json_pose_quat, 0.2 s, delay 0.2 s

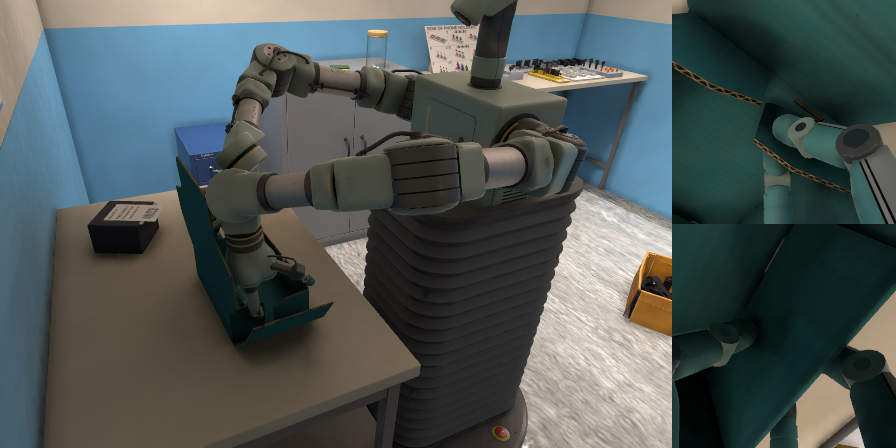R 553 -99 47, 8 -25 -96, 12 -96 26, 23, tips 0 -28 146, 4 7 146, -19 11 144. L 563 121 48, -9 -1 -100, 31 95 -4, 66, tips 0 1 144, 96 -52 130, -7 -10 142. Base. Camera 726 757 602, -38 -78 -50, -91 42 3
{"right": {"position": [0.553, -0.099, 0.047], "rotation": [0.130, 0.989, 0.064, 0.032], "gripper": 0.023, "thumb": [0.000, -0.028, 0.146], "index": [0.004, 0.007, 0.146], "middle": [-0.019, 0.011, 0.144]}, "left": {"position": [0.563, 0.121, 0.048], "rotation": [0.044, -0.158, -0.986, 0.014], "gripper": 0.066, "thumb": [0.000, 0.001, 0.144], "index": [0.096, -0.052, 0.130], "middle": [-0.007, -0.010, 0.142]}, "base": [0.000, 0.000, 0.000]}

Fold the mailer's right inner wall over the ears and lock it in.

{"right": {"position": [0.552, -0.100, 0.043], "rotation": [0.176, 0.982, 0.054, 0.033], "gripper": 0.006, "thumb": [0.000, -0.025, 0.145], "index": [-0.001, -0.001, 0.142], "middle": [-0.018, 0.010, 0.143]}, "left": {"position": [0.563, 0.120, 0.046], "rotation": [0.046, -0.154, -0.987, 0.012], "thumb": [0.000, -0.013, 0.135], "index": [0.092, -0.052, 0.133], "middle": [0.004, 0.003, 0.133]}}
